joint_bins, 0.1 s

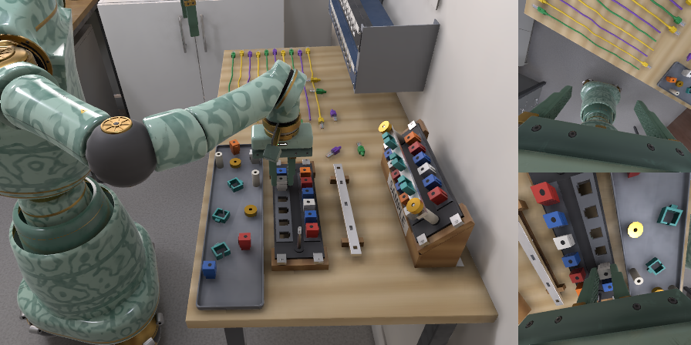R joints 105 60 -95 91 122 -103 -11, 551 -375 51, 0 0 -100, -96 27 0, 22. L joints 136 21 -99 101 -94 105 -136, 456 49 228, 0 0 -100, 0 -100 0, 110. Torso joints 206. Camera 360 -968 625, 18 72 -67, 96 -27 -4

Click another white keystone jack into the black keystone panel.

126 128 128 127 126 130 127 1 128 128 128 127 128 128 128 255 128
